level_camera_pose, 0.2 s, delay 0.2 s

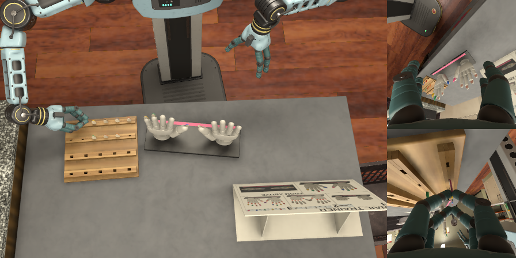R -396 1377 559, 73 66 17, -7 -17 98, 0, tips 19 -6 131, 19 8 131, -19 6 131, -19 -6 131. L 167 1170 686, -19 97 -18, 71 0 -71, 112, tips 18 66 131, 19 -66 131, -19 -66 131, -19 66 131. Base. Camera 1445, 0 93 36, 100 0 0
R401844390573566517493483598000t500500500i500500500m500500500r500500500 L542792422481597482571500429112t500500500i500500500m500500500r500500500 B500500500

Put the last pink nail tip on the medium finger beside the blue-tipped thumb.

R401838390t500525483i500462470m500463469r500537469 Lt500499500
